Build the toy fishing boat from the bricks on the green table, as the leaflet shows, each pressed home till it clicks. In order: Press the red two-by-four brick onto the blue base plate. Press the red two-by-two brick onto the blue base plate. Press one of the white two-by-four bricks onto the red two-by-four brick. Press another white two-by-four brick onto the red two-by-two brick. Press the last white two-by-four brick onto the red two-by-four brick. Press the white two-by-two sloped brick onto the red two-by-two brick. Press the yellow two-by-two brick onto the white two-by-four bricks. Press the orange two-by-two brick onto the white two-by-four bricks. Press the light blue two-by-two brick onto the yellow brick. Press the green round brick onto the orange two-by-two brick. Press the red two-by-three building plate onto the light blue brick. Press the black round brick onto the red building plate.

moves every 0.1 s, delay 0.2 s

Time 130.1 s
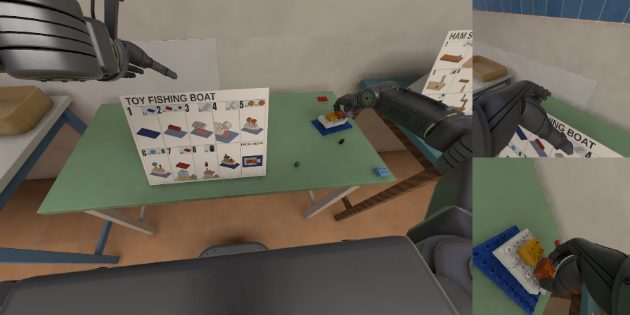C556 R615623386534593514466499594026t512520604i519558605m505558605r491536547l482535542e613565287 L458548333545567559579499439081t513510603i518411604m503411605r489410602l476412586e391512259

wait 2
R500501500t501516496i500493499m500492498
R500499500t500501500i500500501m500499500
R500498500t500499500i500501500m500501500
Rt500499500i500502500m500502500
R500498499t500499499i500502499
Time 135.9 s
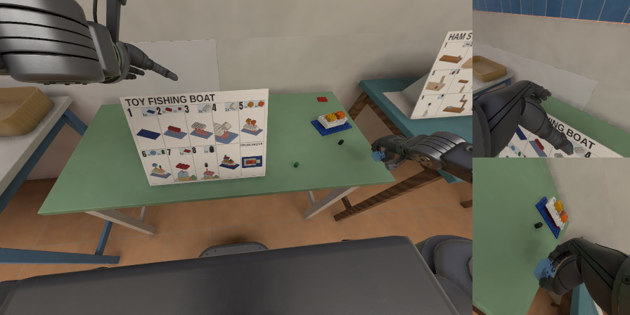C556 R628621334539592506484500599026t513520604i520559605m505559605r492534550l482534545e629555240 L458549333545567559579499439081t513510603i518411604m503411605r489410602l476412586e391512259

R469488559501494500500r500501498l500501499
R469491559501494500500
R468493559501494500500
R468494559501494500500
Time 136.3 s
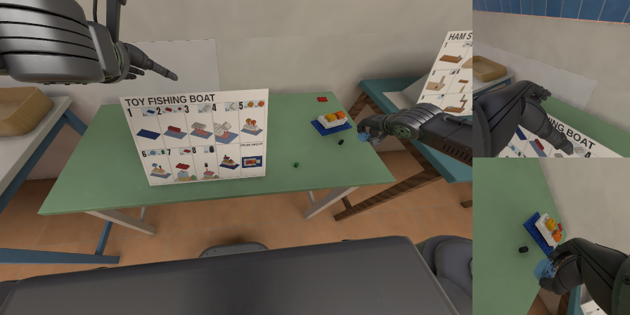C556 R618616353539592508478501597026t513520604i520559605m505559605r492534548l482534543e627558257 L458549333545567559579499439081t513510603i518411604m503411605r489410602l476412586e391512258

R468496560501494500500
R469496558501494500500t502529489r500501500e474504556
R473496551501494500500
R478495540
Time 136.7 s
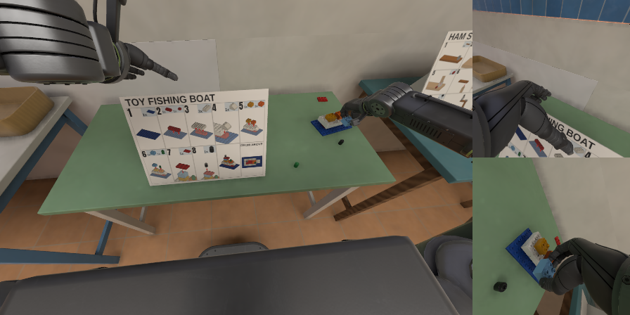C556 R609615369538592510472500596026t513520604i520559605m505559605r492535547l482535543e622560270 L458549333545567559579499439081t513510603i518411604m503411605r489410602l476412586e391512258

R487496525501497499500
R493498512
hold
hold
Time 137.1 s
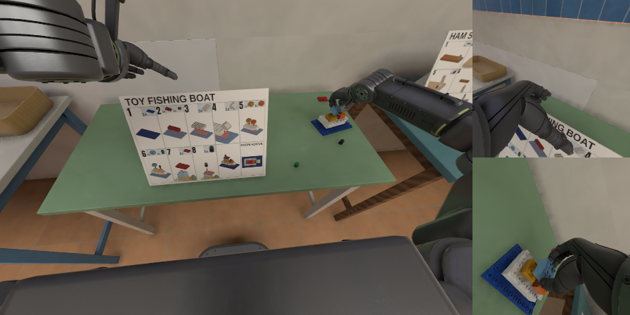C556 R603613382537592512468500595026t512520604i520559605m505559605r492535548l482535543e615560283 L458548333545567558579499439081t513510603i518411604m503411605r489410602l476412586e391512258

hold
hold
R501506498
R502511497500499501500
R502513497
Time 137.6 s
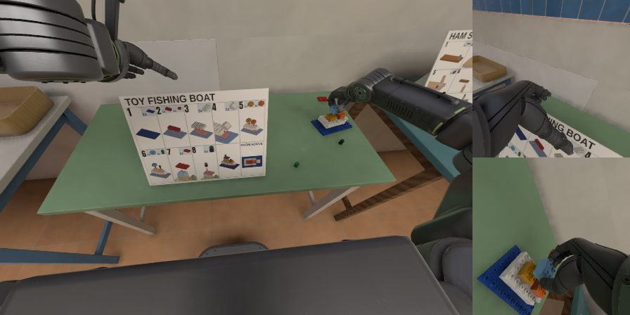C556 R603613382538592513467500594026t512520604i520559605m505559605r492535548l482535543e615561284 L458548333545567558579499439081t513510603i518411604m503411605r489410602l476412586e391512258

R501512498
R502508499
hold
R500502500
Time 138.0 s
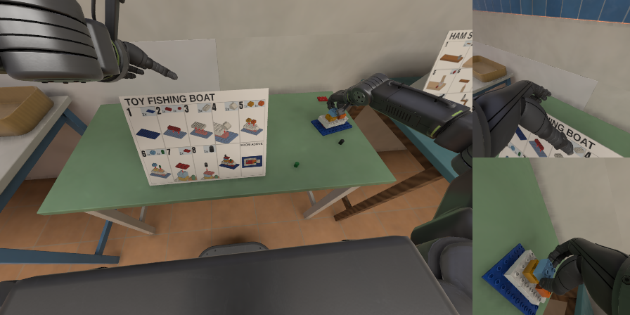C556 R603616382537592513467500594026t512520604i520559605m505559605r492535548l482535543e615562284 L458548333545567558579499439081t513510603i518411604m503411605r489410602l476412586e391512258

R498501501
R497501499
R497501497
R499501496
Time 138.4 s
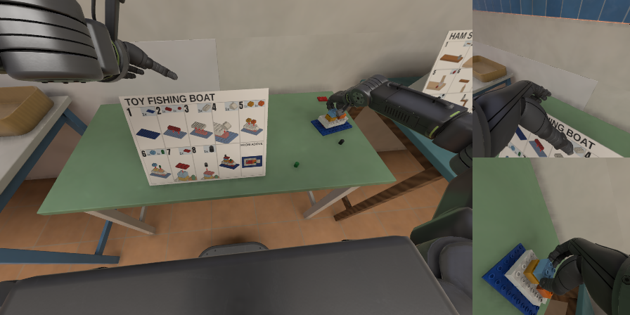C556 R603617382537592513466500594026t512520604i520559605m505559605r492535548l482535543e614562284 L458548333545567558579499439081t513510603i518411604m503411605r489410602l476412586e391512258

R502501496
R503501498
R502501501
R501502501
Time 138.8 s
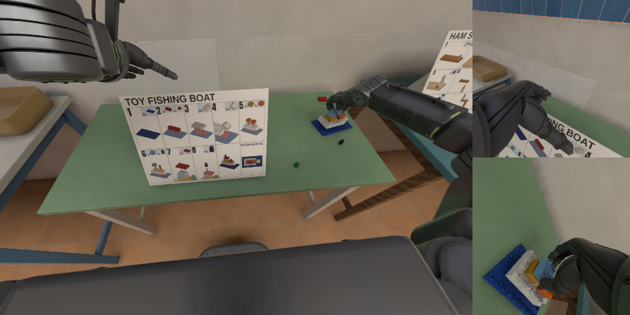C556 R603617381537592513466500594026t512520604i520559605m505559605r492535548l482535543e615562284 L458548333545567558579499439081t513510603i518411604m503411605r489410602l476412586e391512258

R499503501
R499506500
R500509499
R500511499
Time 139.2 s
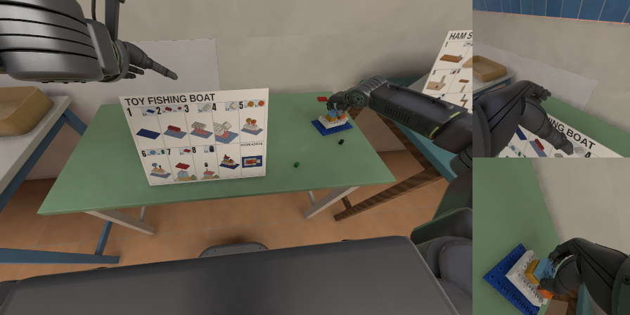C556 R603618382537592513467500594026t511520604i519558605m505559605r492535548l482535543e615562284 L458548333545567559579499439081t513510603i518411604m503411605r489410602l476412586e391512258

R500511500
R501510500t505530489i499485496r499501499
R502508500
hold
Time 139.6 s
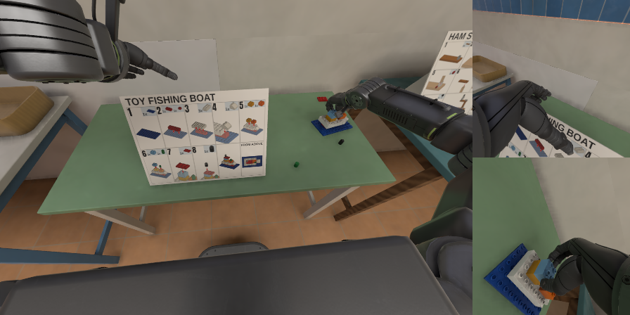C556 R603619382537592514467499594026t511520604i519558605m504558604r492535547l482535543e615563285 L458548333545567559579499439081t513510603i518411604m503411605r489410602l476412586e391512259

R503508500
R502505500
R501503500
R500503499
R500503499
hold
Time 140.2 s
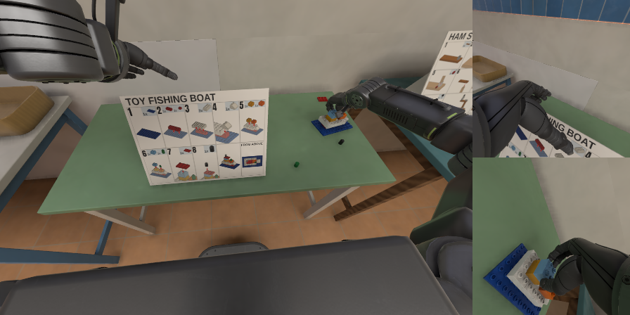C556 R604618382537592513467500594026t512520604i520558605m505558604r491536547l482535543e615563285 L458548333545567559579499439081t513510603i518411604m503411605r489410602l476412586e391512259

hold
R500501499t504523493i499489497m500489497
R500499499t501508498i500496499m500496499
R500498499t500499500i500501500m500500499
Rt500499500i500501500m500501500
R500498499t500499500i500502500m500502500
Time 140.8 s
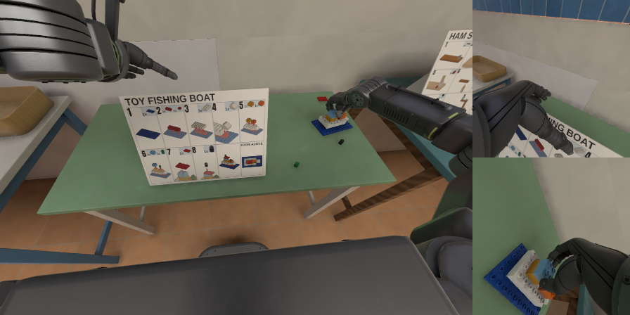C556 R603618382537592513467500594028t512519604i520559605m505559605r491536547l482535543e615563284 L458548333545567558579499439081t513510603i518411604m503411605r489410602l476412586e391512258

R500496499t500499500i500502500m500502500
R500487500t500494500i500505500m500505500r500499501l500500501
R500478500t500491500i500508500m500508500l500499503
R499470500t501494500i500506500m500506500r500499505
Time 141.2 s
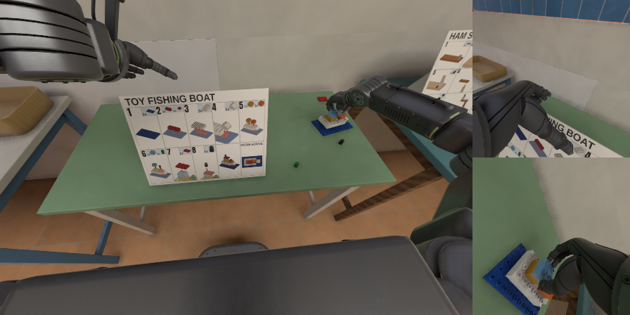C556 R603617382537592513467500594032t512517604i520562605m505562605r491536547l482535543e615562284 L458548333545567558579499439081t513510603i518411604m503411605r489410602l476412586e391512258

R499468499r500499504l501498503
R499475499l501499503
Rr501499503l501499502
hold
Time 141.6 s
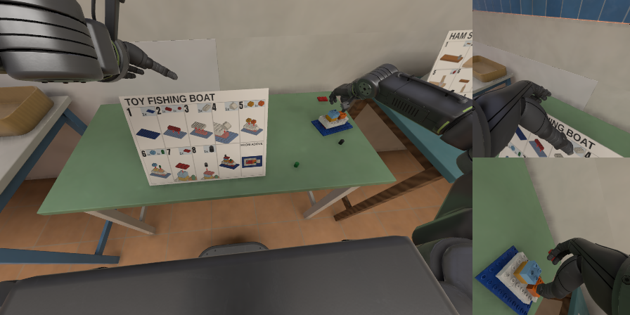C556 R603609382537592513466500594046t512510604i520568605m505568605r491534551l482533547e615560283 L458548333545567558579499439081t513510603i518411604m503411605r489410602l476412586e391512258

Rr500499502l500500501
Rr500500502l500500501
hold
Rl500500501
Rt500498501i499503501m500496499
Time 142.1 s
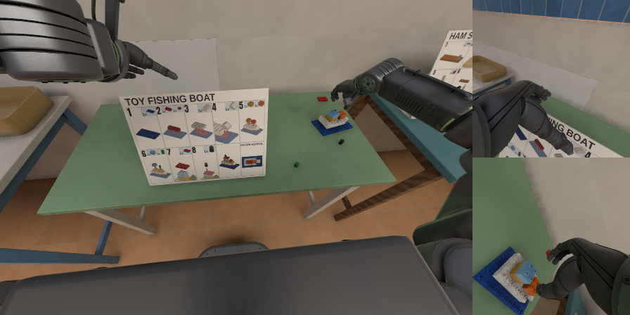C556 R603606382537592513467500594046t513510604i520568605m505568605r492533555l482532549e615559283 L458548333545567558579499439081t513510603i518411604m503411605r489410602l476412586e391512258

Rt500492501i497510501m499485491
Rt500485500i495514500m499474477
Rt500484498i495516498m500474467
Rt500488498m499486470
Ri497506498
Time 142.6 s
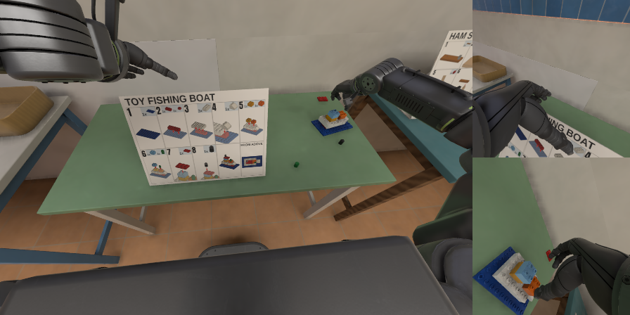C556 R603606382537592513467500594051t512501605i517578606m505551594r492534555l482532550e615559283 L458548333545567558579499439081t513510603i518411604m503411605r489410602l476412586e391512258

Ri498501499m501498494
Rm501499497
hold
hold
